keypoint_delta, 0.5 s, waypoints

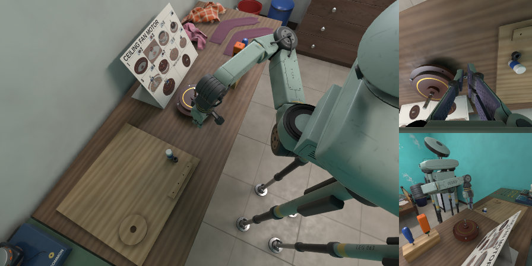R -6 699 425, -14 98 15, -64 2 -77, 8. Base. Camera 1602, -1 88 47, 100 1 0

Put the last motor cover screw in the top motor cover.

R522533583493499501503499513 B500500500
